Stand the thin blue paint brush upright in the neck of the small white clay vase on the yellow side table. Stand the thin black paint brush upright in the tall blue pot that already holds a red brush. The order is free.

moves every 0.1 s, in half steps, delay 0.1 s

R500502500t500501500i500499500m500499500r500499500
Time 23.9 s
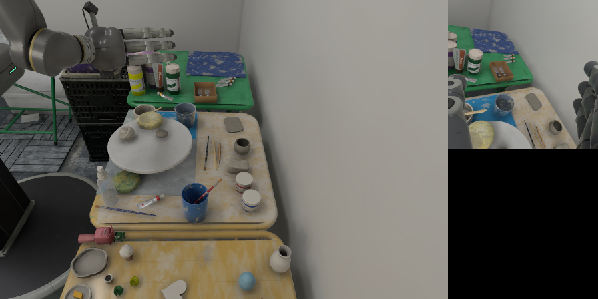C542 R448579439550529581585467459152t500408676i530590678m500590678r470590678e379467390

R499502498495498497500t500509500i500491500m500491500r500491500
R498504494486496496500t500512500i500488500m500488500r500488500
R497506488477494494500t500511499i500489499m500489499r500489499
R492510479473492491500t500508499i500490499m500490499r500490499
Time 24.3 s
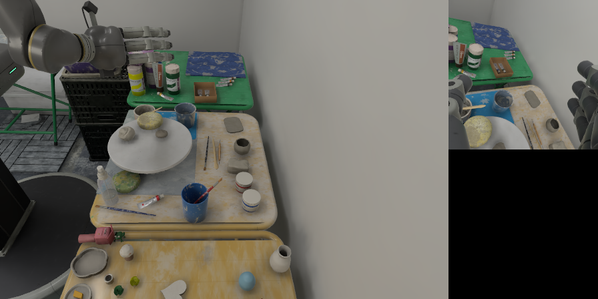C542 R448580438549534580585463463139t500418677i530579679m500579679r470579679e377466390

R490514472468490490500t500507500i500489500m500489500r500489500
R488518466468488490500t500506500i500488500m500488500r500488500
R487518462466486491500t500507500i500488500m500488500r500488500
R486522458466486491500t500507499i500488500m500488500r500488500
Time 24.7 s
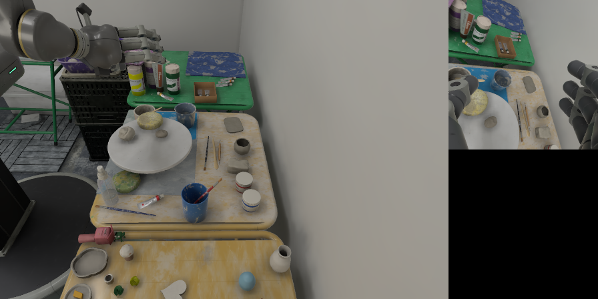C542 R446583431546548575584449481117t500426676i530566678m500566678r470566678e369463392

R486522458466484491500t500508499i500488500m500488500r500488500
R486524458467482493500t500509499i500488500m500488500r500488500
R485524456469482494500t500510500i500488500m500488500r500488500
R483526455469482494500t500511500i500495500m500495500r500495500
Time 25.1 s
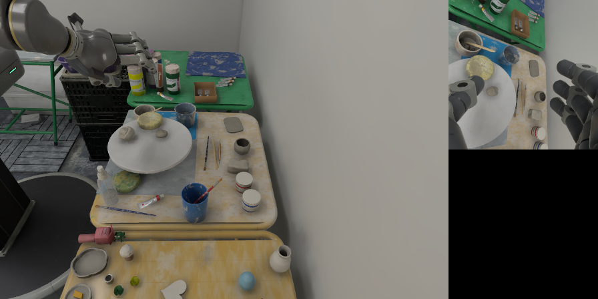C542 R442588422541563566581442505093t500435676i530551678m500551678r470551678e364462392

R485526454469480494500t500511500i500495500m500495500r500495500
R485526454469480494500t500511500i500496500m500496500r500496500
R485528454470480496500t500510500
R485528454470478498500t500503500
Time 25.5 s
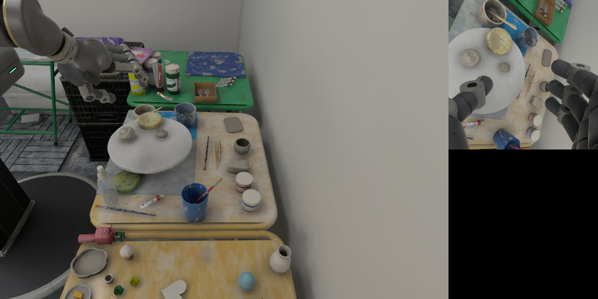C542 R439593411535575556575442531074t500447676i530545678m500545678r470545678e361461392

R485528454470476498500t500511499i500493499m500493499r500493499
R485530454470476498500t500502500i500499500m500499500r500499500
R485530454471476500500t500511499i500496500m500496500r500496500
R485530456471476502500t500500501i500503500m500503500r500503500
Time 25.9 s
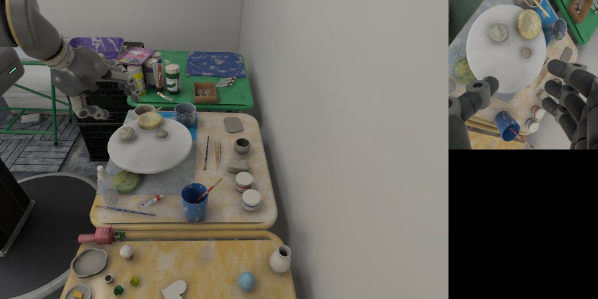C542 R435600401527585544566450556064t500454675i530541678m500541678r470541678e362461391

R483532457473476501500i500503500m500503500r500503500
R483532457473474501500
R485532456474474503500t500499500
R486534458474474505500
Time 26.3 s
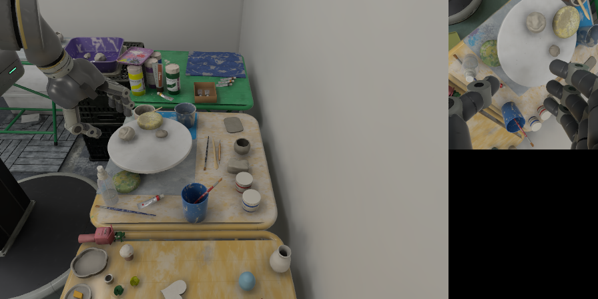C542 R431606391519593531553464576065t500455676i530543678m500543678r470543678e364462391

R487534460474472505500
R487534460475472507500
R488536464477472507500
R489536468477472509500
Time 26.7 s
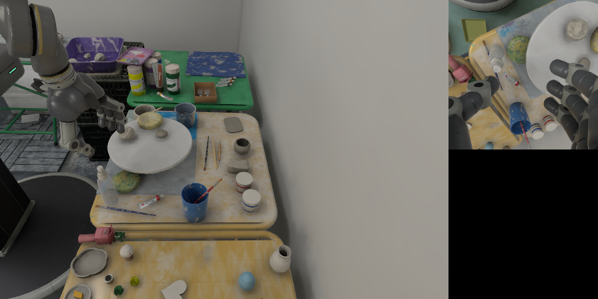C542 R428613381510598517536481591066t500455676i530543678m500543678r470543678e370464391

R490534474479476508500
R494532481483478507500
R496526487485482506500
R498522492489486505500
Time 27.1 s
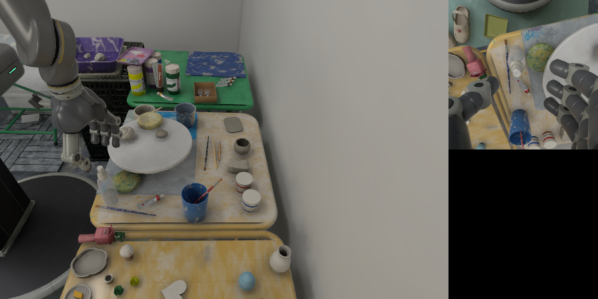C542 R426620376503600504519495598066t500455676i530543678m500543678r470543678e378467393

R498516499493492504500
hold
hold
hold
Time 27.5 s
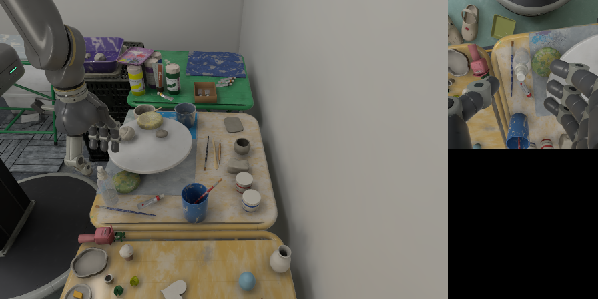C542 R426623375500600500514500599066t500455676i530543678m500543678r470543678e381468395

hold
hold
R498504501
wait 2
R500506500
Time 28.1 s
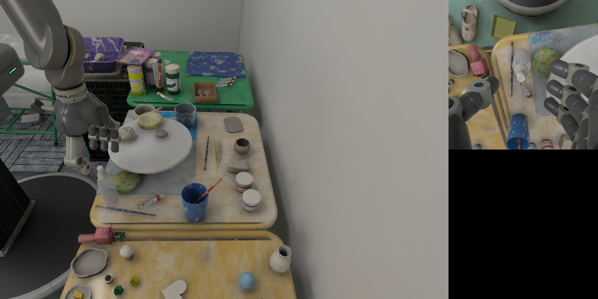C542 R426623375500600500514500599066t500455676i530543678m500543678r470543678e381468395

R499520498
R499534498
R499548498
R497556497
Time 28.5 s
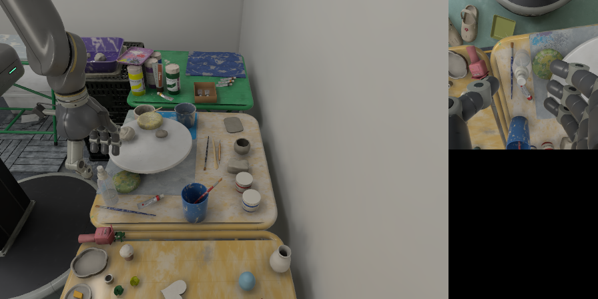C542 R426627375500600500514500599066t500455676i530543678m500543678r470543678e385470394

R497560497
R497560497
R497554497500500500500
R499544496
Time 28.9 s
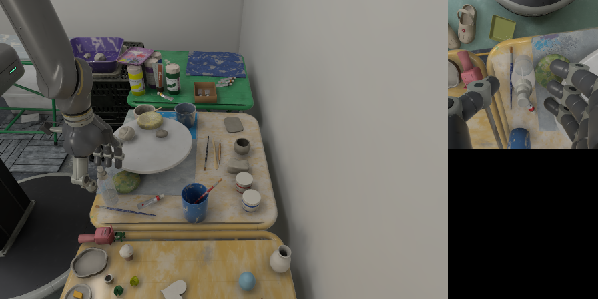C542 R425639374500600500514500599066t500455676i530543678m500543678r470543678e396478389

R499536498
R498530501
R498526501
R500520500
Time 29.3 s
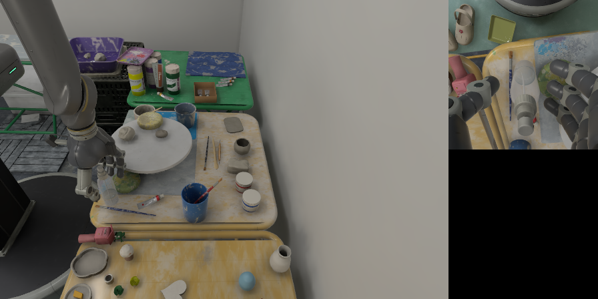C542 R425648374499600500514500599066t500455676i530543678m500543678r470543678e403483385

R500514500
hold
hold
hold
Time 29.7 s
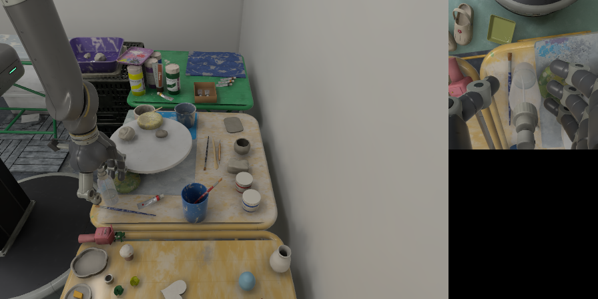C542 R425650374500600500515500599066t500455676i530543678m500543678r470543678e405486384

Rt500509500i500492500m500492500r500492500
Rt500512500i500488500m500488500r500488500
Rt500512500i500488500m500488500r500488500
Rt500513500i500488500m500488500r500488500
Rt500502499i500500501m500500501r500500501
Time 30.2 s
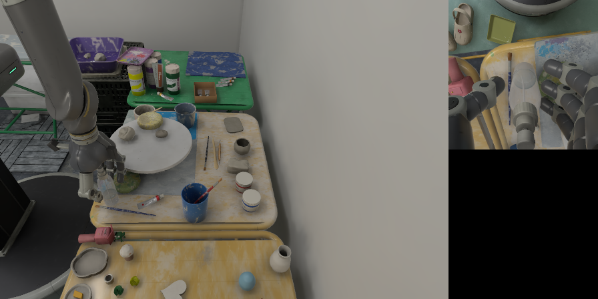C542 R425650374500600500514500599046t500464676i530534678m500534678r470534678e405486384

Rt500505499i500498500m500498500r500498500
Rt500507498i500497499m500496499r500497499
Rt500508498i500495499m500494499r500495499
Rt500506499m500495499
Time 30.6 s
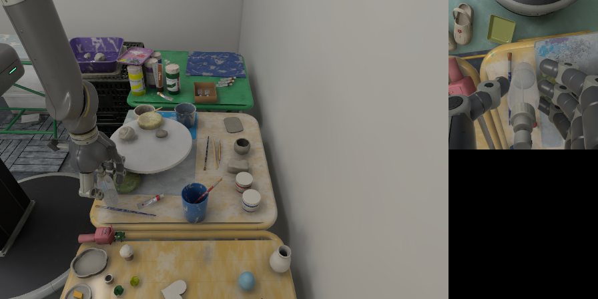C542 R425650374500600500514500599036t500470675i530529678m500530678r470529678e405486384

Rm500494499
Ri500498500r500498500
Rt500505499m500493499
hold
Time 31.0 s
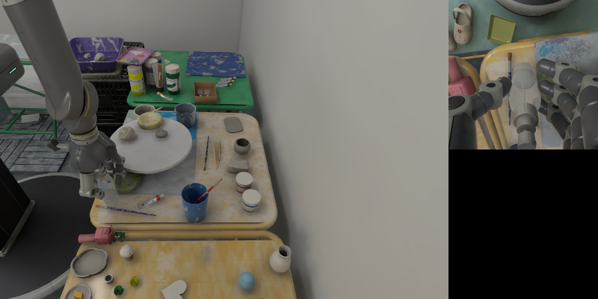C542 R425650374500600500514500599035t500472675i530525677m500530679r470525677e405485384

Rt500506499i500499500m500492498r500499500
Ri500499500r500499500
Rm500491498
Ri500498500r500498500
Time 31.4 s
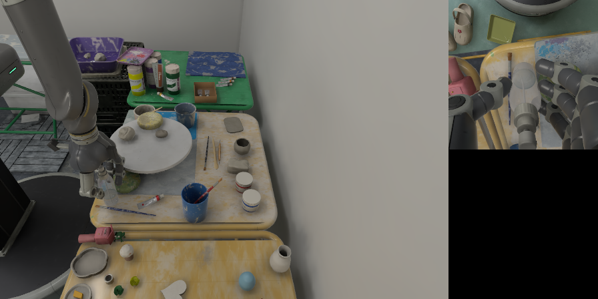C542 R425650374500600500514500599034t500473675i530524677m500531679r470524677e405485384

R500498500t500507498m500490498
R501494498
R503490495t500508498
R507486494i500499500m500489498r500499500
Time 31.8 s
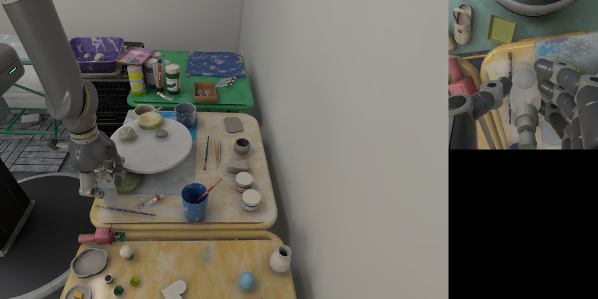C542 R425650374500600500514500599034t500473676i530522677m500531679r470522677e404485384

R511482495m500489497
R517482493t500508498i500498499m500489497r500498499e490488515
R526482490e492492517
R535482490m500488497r500497499e496494514
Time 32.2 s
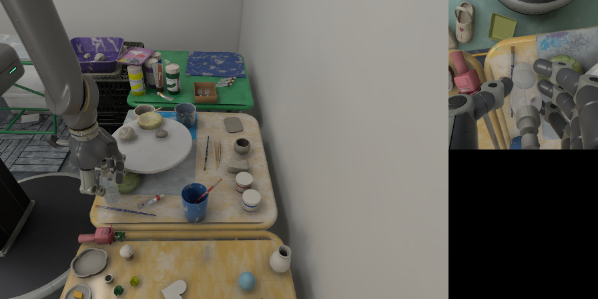C542 R427646372500600500515500599032t500475675i530521677m500530679r470522677e402482386

R548482484e501500512
R560486485e510508512
R572492483e520516511
R579498484e527524509
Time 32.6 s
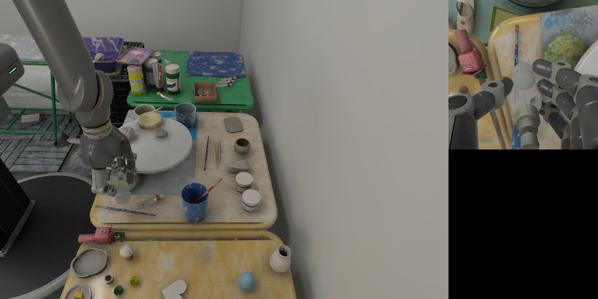C542 R438641369500600500514500599032t500474676i530520676m500529679r470521677e402483388

R579504486e530528504
R573510487e532532501
R562516491e529532500
R548518494e525530499
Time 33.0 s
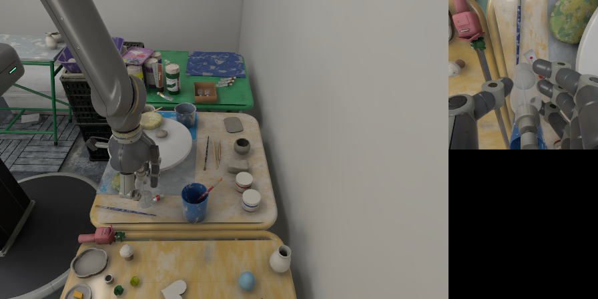C542 R455642366499600500514500599032t500474676i530520676m500529679r470521677e409489390

R539520497e521526500
R529520500e518522499
R521520500e514518498
R513518501e512514499
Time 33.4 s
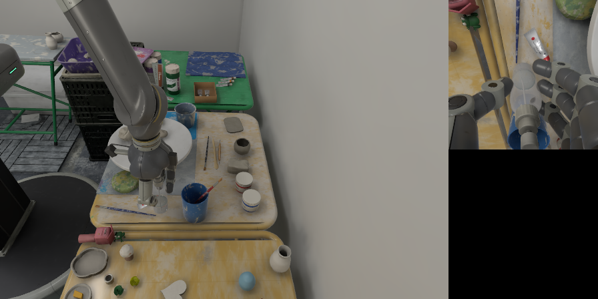C542 R464646365499600500514500599032t500474676i530520676m500529679r470521677e414495390

R507516502e508510500
R505514503e506508500
R503512503e504508499
R502510501t500509497r500499500e504506499
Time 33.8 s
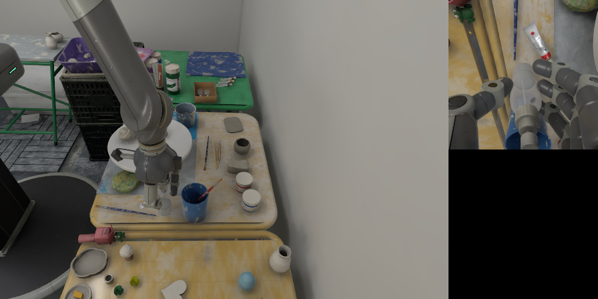C542 R466649366499600500515500599032t500474676i530520676m500529679r470521677e417498390

R500508500e502502499
hold
hold
hold
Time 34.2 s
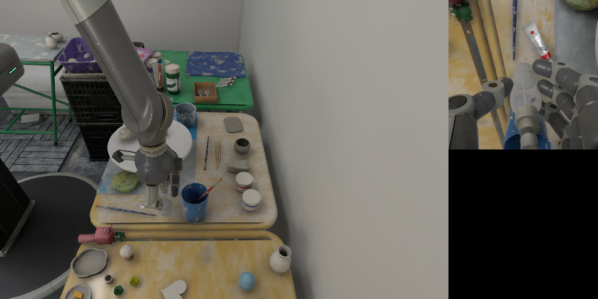C542 R466650366500600500514500599032t500475675i530520676m500530679r470522677e417499389

Rt500504499m500494499r500499500
Rt500499500m500499500r500499500
Rt500498500i500502500m500501500r500502500
Rt500497500i500503500m500503500r500503500
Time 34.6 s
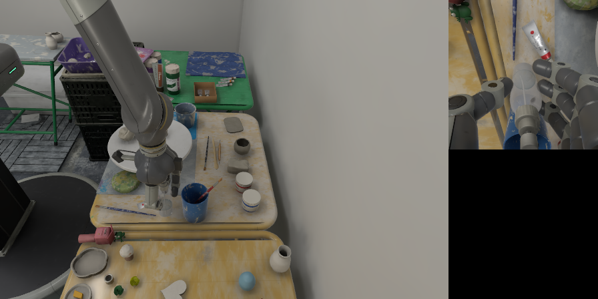C542 R466650366500600500514500599033t500474676i530520676m500530679r470522677e417499389

Rt500497500i500505500m500504500r500505500
Rt500492500i500509501m500507500r500509501
Rt500484500i500518501m500514499r500517500
Rt500485500i500517501m500510499r500516500
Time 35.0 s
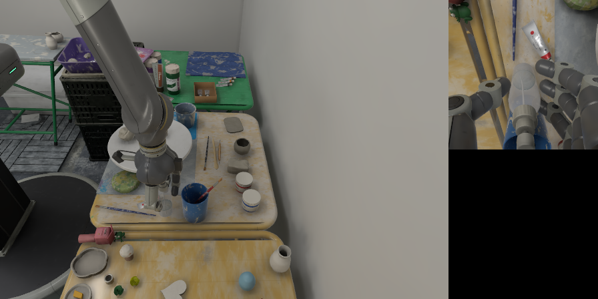C542 R466651366500600500514500599042t500469676i530526677m500534679r470527678e417499389

hold
Ri500506500r500505500
hold
Rm500499500
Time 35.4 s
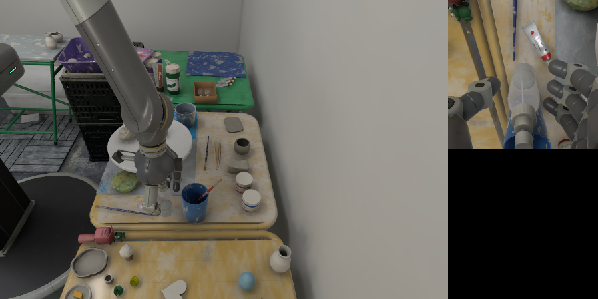C542 R466651366500600500514500599065t500456676i530542678m500544678r470542678e417499389

hold
hold
R501496502
R501486502
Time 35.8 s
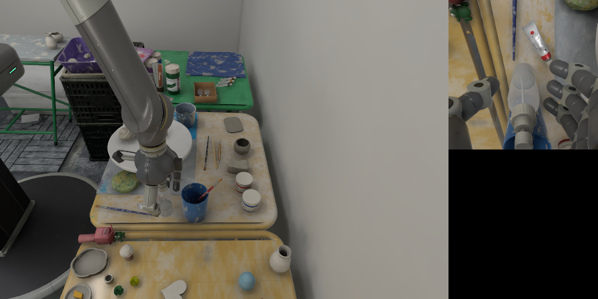C542 R466651366500600500514500599065t500455676i530543678m500544678r470543678e417499389

R501478502
R502470499
R500462500
R500452500
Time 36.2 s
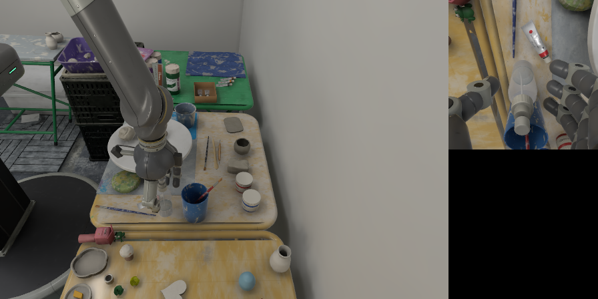C542 R466646366500600500514500599065t500455676i530543678m500543678r470543678e415496390

R500442500
R499434498
R499434498e466464512
R500440500e470470513
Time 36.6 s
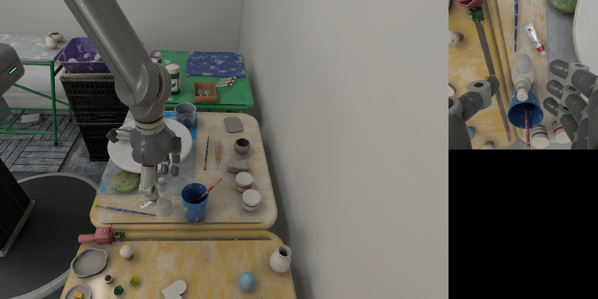C542 R466633366500600500514500599065t500455676i530543678m500543678r470543678e408488392

R501458502e477478509
R500482500e490492503
hold
hold
